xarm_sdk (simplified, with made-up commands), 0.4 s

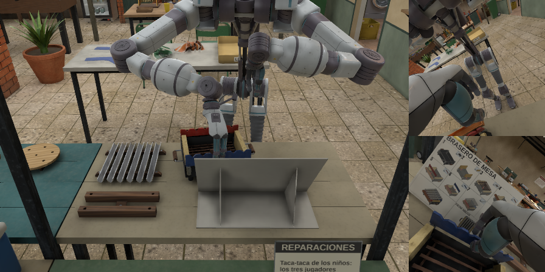R 677 -28 142, 6 -2 -100, 95 30 5, 16, tips 22 40 153, 30 76 154, 6 76 155. L 386 85 287, 0 2 -100, 95 31 1, 35, tips 21 -30 153, 30 -86 155, 5 -86 155. Base. Camera 1774 147 892, -84 -17 -52, -19 98 -2
right.set_servo_cartesian([677.3, -28.0, 142.4, 177.3, 2.1, 107.2])
right.set_gripper_position(112)
right.move_thumb(21.6, 39.7, 153.3)
right.move_index(30.4, 75.9, 154.4)
right.move_middle(6.1, 75.6, 154.6)
left.set_servo_cartesian([386.5, 85.1, 286.8, 179.6, -1.2, 108.1])
left.set_gripper_position(252)
left.move_thumb(21.4, -29.9, 152.9)
left.move_index(30.0, -85.6, 154.5)
left.move_middle(5.4, -85.7, 154.6)
base.move(0.0, 0.0, 0.0)

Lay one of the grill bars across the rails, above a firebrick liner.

right.set_servo_cartesian([681.1, -55.0, 183.6, 176.0, 1.7, 111.3])
right.move_thumb(21.6, 39.9, 153.5)
right.move_index(29.8, 75.6, 155.1)
right.move_middle(6.1, 75.3, 154.8)
left.set_servo_cartesian([386.3, 85.1, 287.1, 179.6, -1.2, 108.1])
left.set_gripper_position(251)
left.move_thumb(21.7, -29.3, 152.9)
left.move_index(30.0, -85.7, 154.5)
left.move_middle(5.5, -85.7, 154.6)
base.move(-0.1, 0.1, 0.0)
